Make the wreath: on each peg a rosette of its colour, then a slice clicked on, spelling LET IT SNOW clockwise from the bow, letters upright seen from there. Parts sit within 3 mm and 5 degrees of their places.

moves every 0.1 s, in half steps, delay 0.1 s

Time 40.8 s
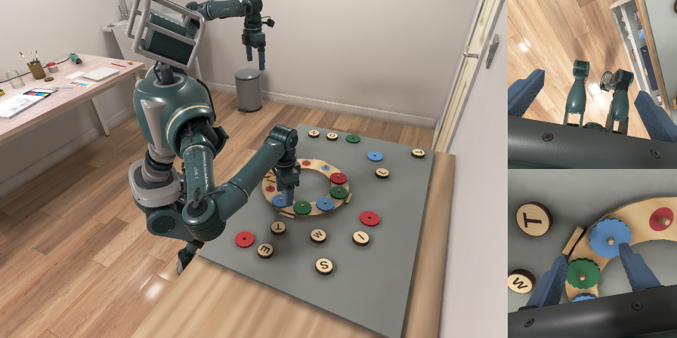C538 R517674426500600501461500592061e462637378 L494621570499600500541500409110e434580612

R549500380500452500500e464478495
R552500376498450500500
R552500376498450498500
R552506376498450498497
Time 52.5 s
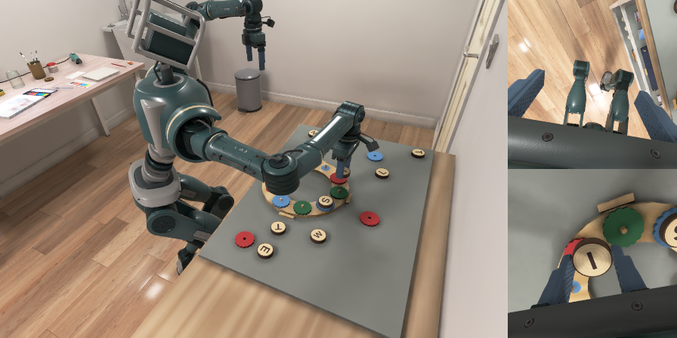C538 R564673455500600500445500417045e511627403 L494621570499600500541500409110e434580612

hold
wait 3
R495504520
R493510537
R493516535500498500500
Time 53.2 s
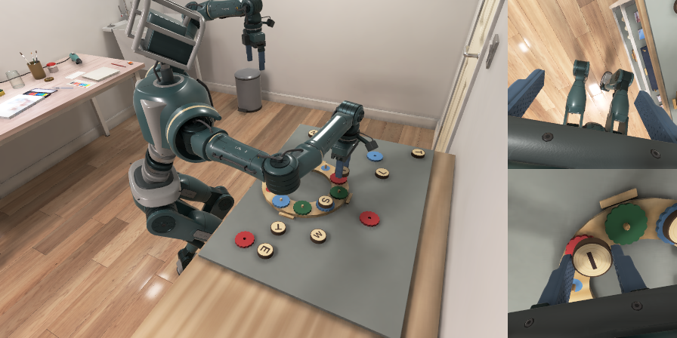C538 R563674459500600500445500417045e512628405 L494621570499600500541500409110e434580612

R495520522
R499524510
R499526504
R500526500
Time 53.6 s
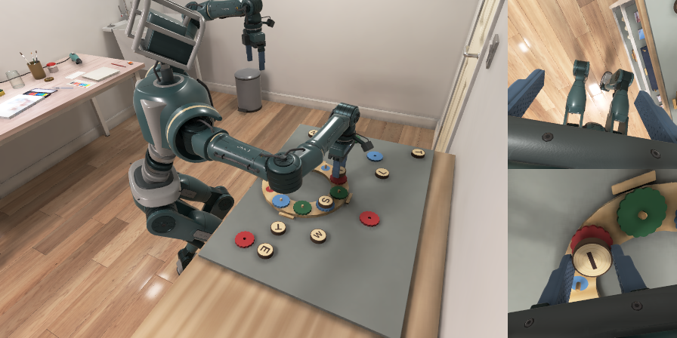C538 R562679462500600500445500416045e513629406 L494621570499600500541500409110e434580612

R500524500
R500522500
R500520500
hold
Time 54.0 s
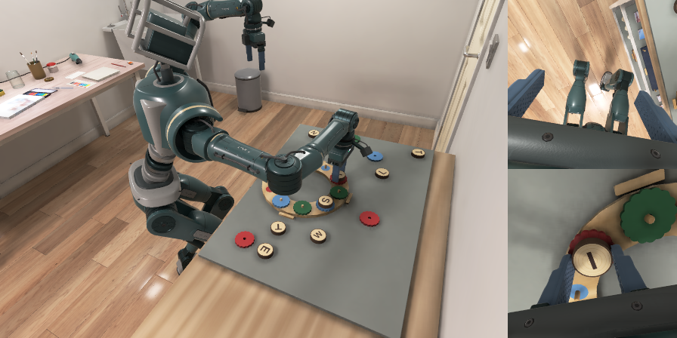C538 R562682462500600500445500416045e513630406 L494621570499600500541500409110e434580612

hold
R500502500
R500494500
R500492500
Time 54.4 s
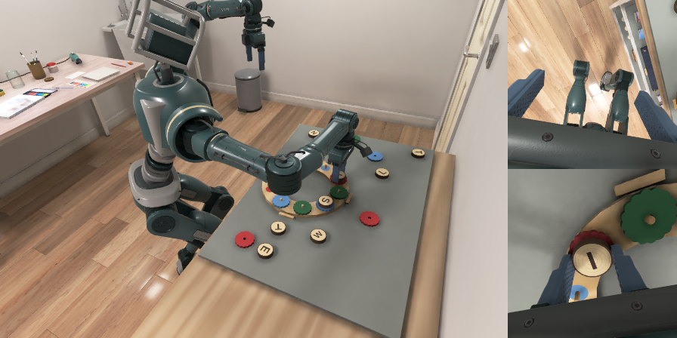C538 R562682462500600500445500416045e513630406 L494621570499600500541500409110e434580612

hold
hold
hold
R500500500 L497508506500488500500
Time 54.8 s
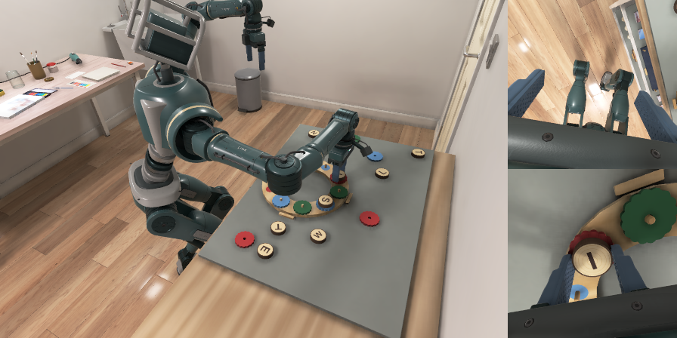C538 R562682462500600501445500416045e513630406 L494621570499600500541500409110e434580612

R500502500498500500510 L492516511500470500492
R500502500498500500509 L487528518500446500500
R498498500 L482540526500426500486e468500516
R500480500 L479546531498414498500e461500517
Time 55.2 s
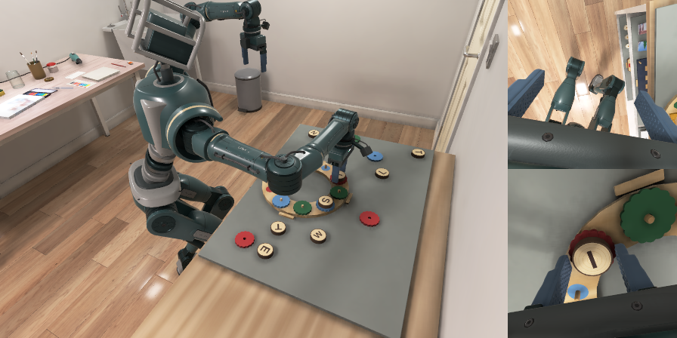C538 R562682462500600500445500416054e513630406 L492627574499600500572501430110e429580614

R498460502 L477548533498410498480e461502517
R487456508 L477550533500408500500e464504513
R471466518 L477550531500406500478e468504512
R447480535 L479548531500406500500e471510516
